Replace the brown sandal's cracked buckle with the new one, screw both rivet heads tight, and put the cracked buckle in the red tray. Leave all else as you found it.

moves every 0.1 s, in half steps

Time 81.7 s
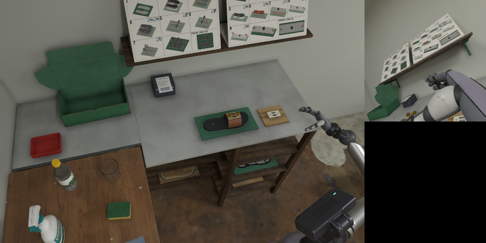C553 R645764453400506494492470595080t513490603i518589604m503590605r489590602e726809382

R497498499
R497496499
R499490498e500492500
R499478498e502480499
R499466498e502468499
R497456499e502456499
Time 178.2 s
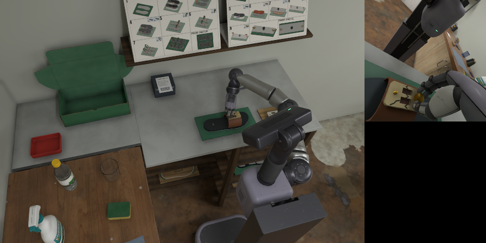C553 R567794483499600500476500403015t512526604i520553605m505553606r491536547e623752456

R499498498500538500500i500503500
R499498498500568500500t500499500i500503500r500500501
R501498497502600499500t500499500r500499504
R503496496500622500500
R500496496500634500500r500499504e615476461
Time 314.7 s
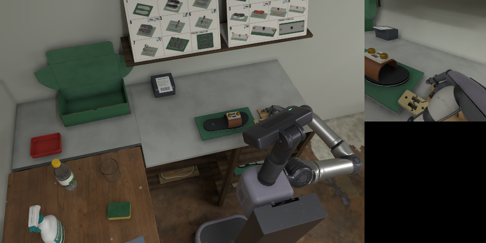C553 R615801482442580485475500597060t512489603i513587604m505537565r492534555e688781405

Rt500501500i500499500
R494504501t500509501i500491501
R491512504t500512501i500488501
R484524508t500515501i500491500
R478538513t500512500
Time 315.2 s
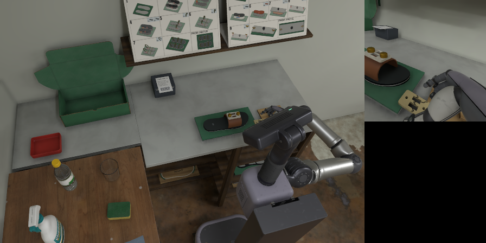C553 R614803483442580485475499597042t513501604i513574607m505537562r492534555e688780406

R479546511t500506500i500496499
R484546508t500504500i500498499
R491538504i500497499
R496528500t500505500i500498500
R497516499t500509499i500493500m500500498r500500498
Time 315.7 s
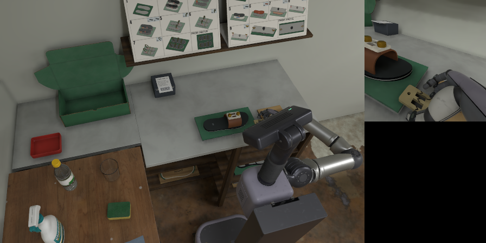C553 R611812485442580485475500597032t513509605i513570605m505537562r492534555e688776409

Rt500499500i499500500m500499500r500500501
Rt500497500m500500501r500500501
R500498500499500498500i500503500m500500501
hold
hold
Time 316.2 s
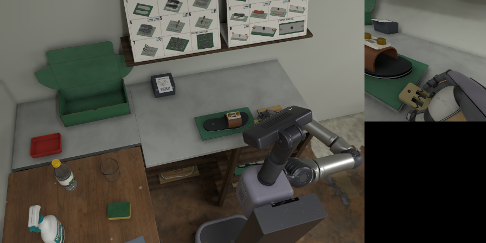C553 R611813485442580485475500597032t512509604i513570605m505537562r492534556e688776409

R497500499t500506500i500495500
Ri500490500
Ri500495500
R497498499t500504500i500495500
Rt500504500i500496500
Rt500499500i500498500
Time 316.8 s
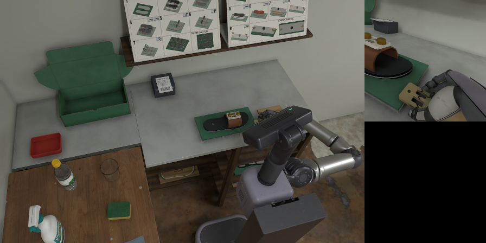C553 R611813485442580485475500597023t513514605i513563605m505537562r492534556e688776409

Rt500504499i500495499r500500499
Rt501509498i501491498m500500497r500500497
Rt501514498i501488498
R498500501500498500500
R498498501t501514498i501487498m500500497r500500498
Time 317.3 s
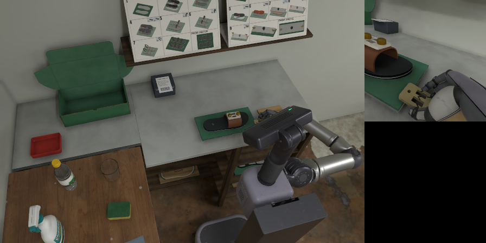C553 R611813485442580485475500597021t513516604i513561605m505537560r492534553e688776409

R497492499t501513498i502487497r500500498
R499482498500502500500m500500497r500500498
R499466498500508500500m500500497r500500498
R499450498500516500500
R504430498500524500500m500500498r500500498
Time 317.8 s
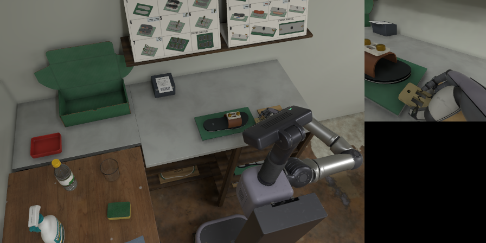C553 R611808485442580487478500598021t513516604i513561605m505537555r492534550e688777408

R510412497500530500500
R524394499500536500500m500501498r500501498
R539382503500538500500
R561380506500538500500
R577382506500536500500
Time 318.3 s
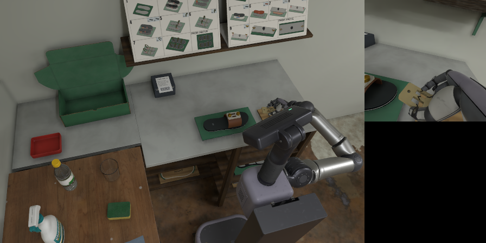C553 R618786486440580502503500600021t513516604i513561605m505538553r492535548e688778406

R589390507500536500500r500501499e504486494
R589400507500536500500
R581412506500536500500
R571424507500536500500
R558438505500536500500
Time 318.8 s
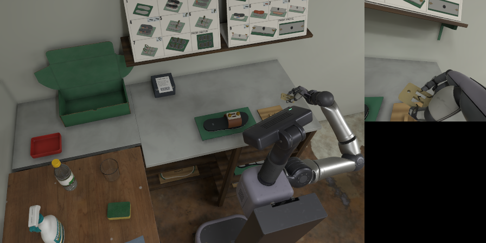C553 R636765488442580518530500595021t513516604i513561605m505538553r492536547e689775406

R545450505499536498500
R530464503501530497500
R519476502501524497500
hold
R502494499500506500500
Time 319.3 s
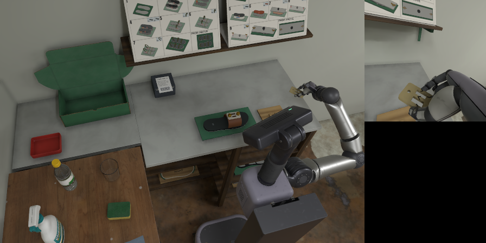C553 R644758489448580530549500587021t513516604i513561605m505538553r492536547e688772408

hold
hold
hold
hold
B501500504
B502501510
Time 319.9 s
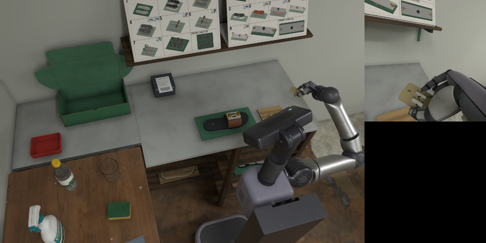C553 R643758489448580530549500587021t513516604i513561605m505538553r492536547e688772408

B504502517
B505503524
B506504531
B508505538
B509506544
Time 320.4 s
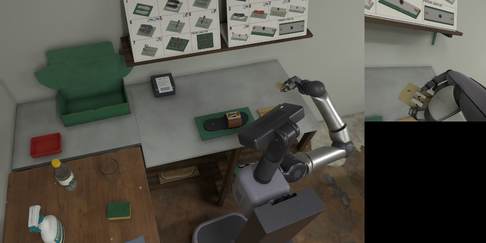C553 R625758497445580524539500592021t513516604i513561605m505538553r492536547e680772420

B510507550
B512507555
B513508560
B513509565
B514509569
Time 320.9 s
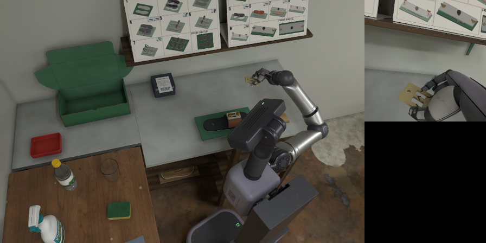C553 R588758508441580511517500598021t513516604i513561605m505538553r492536547e660772444

B515510573
B516511576
B516511579
B516511582
B517511583
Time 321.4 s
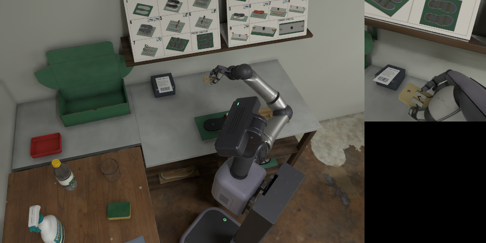C553 R536758507440580493488500599021t513516604i513561605m505538553r492536547e625772467

B517511584
Rt502514497 B517512585
B517512585
B517511584
B517511582
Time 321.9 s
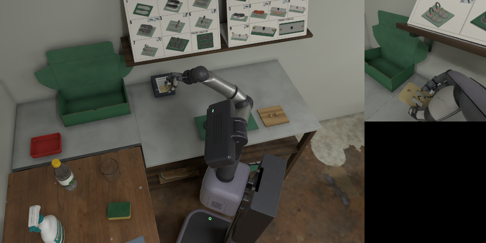C553 R483758490446580474457500590021t513516604i513561605m505538553r492536547e580772480

B517511580
B516511578
B515510576
B515510572
B514509568
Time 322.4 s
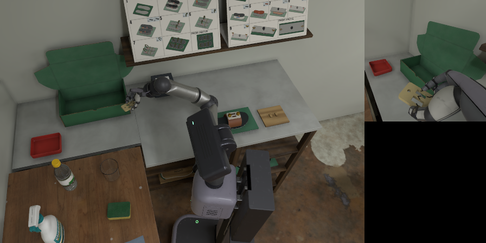C553 R443758462455580460433500574021t514516604i513561605m505538553r492536547e538772479

B513509564
B512508559
B511507553
B510506548
B509505542
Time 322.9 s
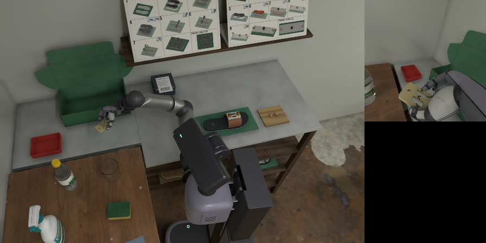C553 R420758435464580452419500559021t514516604i513561605m505538553r492536547e508772471

B507505536
B506504529
B505503522
B503502515
B501501509
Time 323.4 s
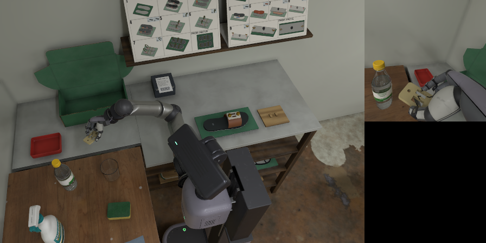C553 R411758421469580449414500552021t514516604i513561605m505538553r492536547e494772464

hold
hold
hold
hold
R491500500500504500500
R482500504500508500500
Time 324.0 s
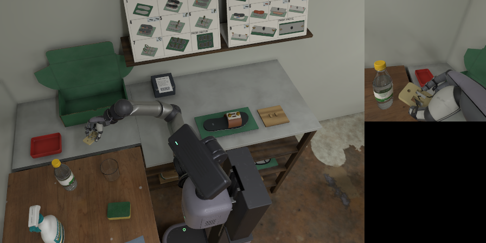C553 R411758421469580449415500552021t514516604i513561605m505538553r492536547e494772464

R462500510500516500500
R442502518500520500500
R415504527500524500500
R394506535500524500500
R373506541500524500500
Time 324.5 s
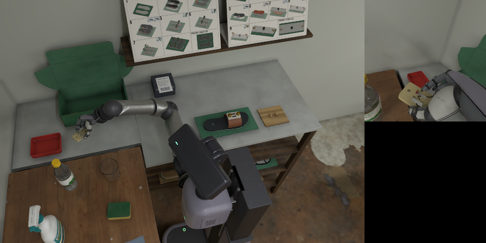C553 R397758426462580453423501563021t514516604i513561605m505538553r492536547e489764462

R360506547501524502500t501513498i501487497
R352510549501524502500
R352516549501526502500
R358536546501526502500
R369562543502526504500
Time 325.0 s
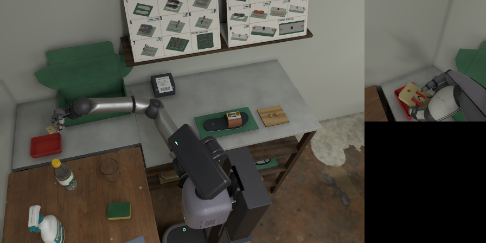C553 R366762437455580460435501576021t514516605i513561605m505538553r492536547e473748451

R392594534502526504500
R417616526502524504500e431530447
R445624516501522502500
R467620510501516502500
R480602505501510502500
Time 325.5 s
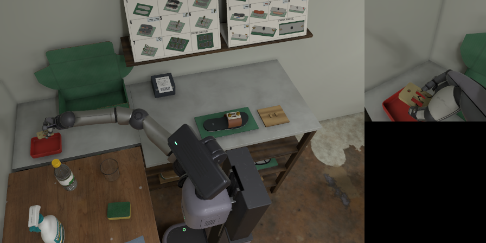C553 R348785443449580469448500586021t514516605i513561605m505538553r492536547e459752440

R488582504
R494556501t500513497
R497536499
R500516500
R502506499
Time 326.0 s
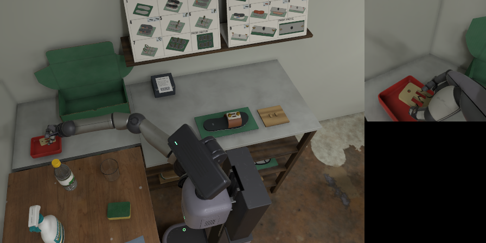C553 R346798443448580470450500587021t513516604i513561605m505538553r492536547e457757438

hold
hold
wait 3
R504494498
hold
hold
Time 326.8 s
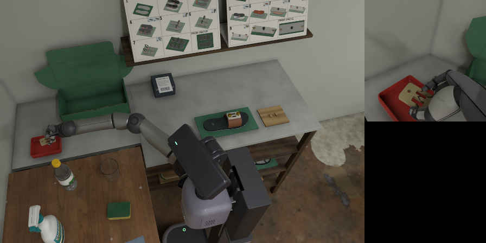C553 R346798443448580470450500587021t513516604i513561605m505538553r492536547e457757438

hold
R502498499
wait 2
R495504498
R488514499
R478530500
R472546503
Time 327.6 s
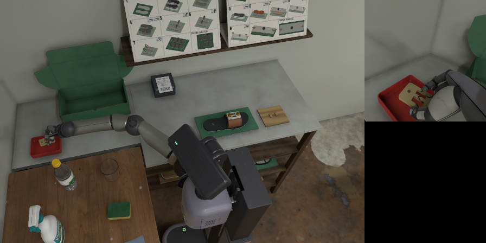C553 R344800444448580470450500587021t513516604i513561605m505538553r492536547e455758436

R477554503
R487554500
R496546500
R499538498
R502526499
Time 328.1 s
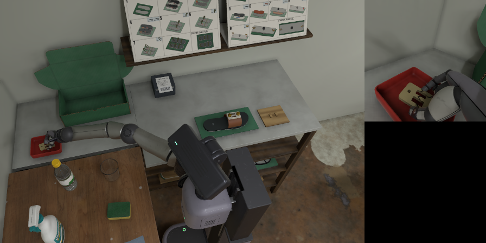C553 R341812444448580470450500587021t513516604i513561605m505538553r492536547e450765430

R504518498
hold
R504502498
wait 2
Rt500510498i501490498
R502496499500502500500t500503500i500497500
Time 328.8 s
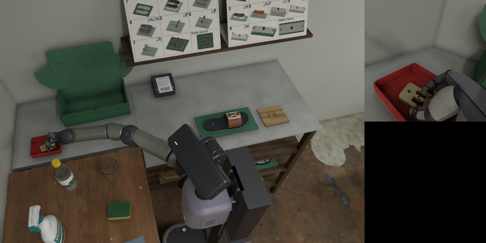C553 R341814444448580470450500587021t513516604i513561605m505538553r492536547e450766429

Rt500499500i500501500
R504494498t500498500i500502500
R504488498t500497500i500503500
R504474498t500496500i500504500
R502450499t500496500i500505500m500499504r500499504
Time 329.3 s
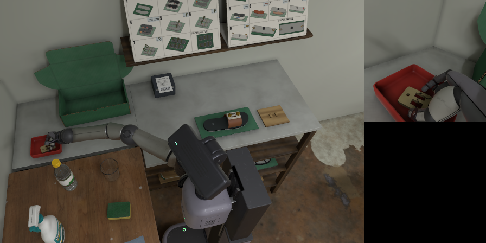C553 R341813444448580471451500587026t513512604i513565605m505538553r492536547e450765430

R504426498t500498500m500499506
R513402496m500499507r500500505e519458524
R528390493m500500505r500499505
R544396489m500500504
R558412487r500499503
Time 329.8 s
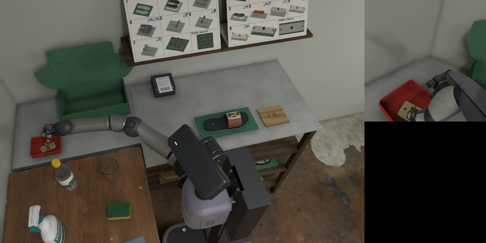C553 R344794443447580471451500587030t512510604i513568605m505536561r492534554e455756435

R562438485
R557456485
R544474489
R530484492
R517492494
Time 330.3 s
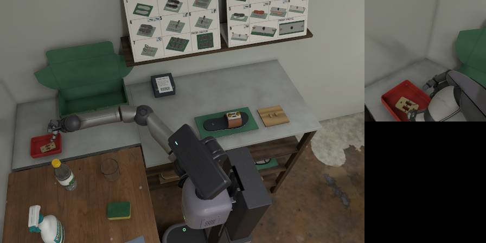C553 R355784441447580471451500587030t512510604i513568605m505536562r492534555e465751445

hold
hold
hold
hold
hold
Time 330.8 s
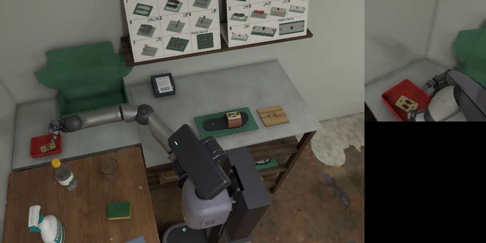C553 R355784441448580471451500587030t512510604i513568605m505536562r492534555e465751446

hold
hold
hold
hold
hold
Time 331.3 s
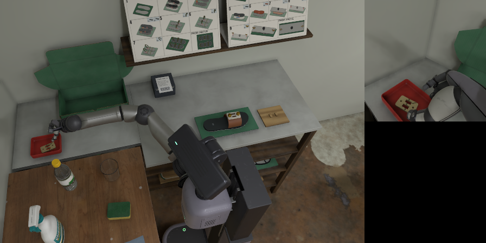C553 R355784441448580470451500587030t512510604i513568605m505536562r492534555e465751446

done
